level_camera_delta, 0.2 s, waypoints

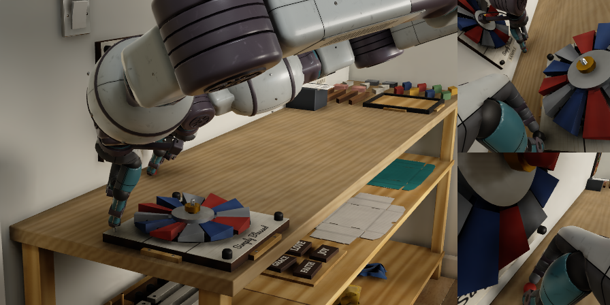R -166 510 1720, -46 88 14, 24 -3 97, 4, tips 23 40 154, 24 75 155, 9 54 86. L -199 476 1292, -21 98 2, 5 3 -100, 2, tips 22 -41 153, 24 -73 155, 9 -55 85. Base. Camera 531, 1 27 96, 100 -2 0

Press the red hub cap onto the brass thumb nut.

R500503500500500500496t500504499i500497499m500500500 L499491501500500500498t500496499i500503499m500500500 B500500500
